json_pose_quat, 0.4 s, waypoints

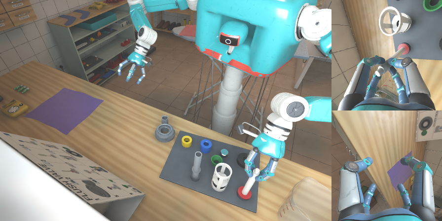R 478 -280 149, 62 1 -79, 57 -70 44, 81, tips 0 -48 123, 47 0 123, 0 47 123, -47 0 123. L 476 392 144, 53 13 -84, -41 -83 -39, 15, tips 0 13 122, 14 0 122, 0 -15 122, -14 0 122. Camera 843 444 677, -45 -56 -69, -76 65 -3
{"right": {"position": [0.478, -0.280, 0.149], "rotation": [0.123, 0.870, 0.369, 0.303], "gripper": 0.081, "thumb": [0.000, -0.048, 0.123], "index": [0.047, 0.000, 0.123], "middle": [0.000, 0.047, 0.123], "ring": [-0.047, 0.000, 0.123]}, "left": {"position": [0.476, 0.392, 0.144], "rotation": [0.141, -0.922, 0.260, -0.249], "gripper": 0.015, "thumb": [0.000, 0.013, 0.122], "index": [0.014, 0.000, 0.122], "middle": [0.000, -0.015, 0.122], "ring": [-0.014, 0.000, 0.122]}}

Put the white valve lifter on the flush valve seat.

{"right": {"thumb": [0.000, -0.047, 0.123]}, "left": {"position": [0.476, 0.391, 0.185], "rotation": [0.141, -0.922, 0.260, -0.250], "gripper": 0.000, "thumb": [0.000, 0.002, 0.116], "index": [-0.002, 0.000, 0.113], "middle": [0.000, 0.002, 0.113], "ring": [0.003, 0.000, 0.113]}}
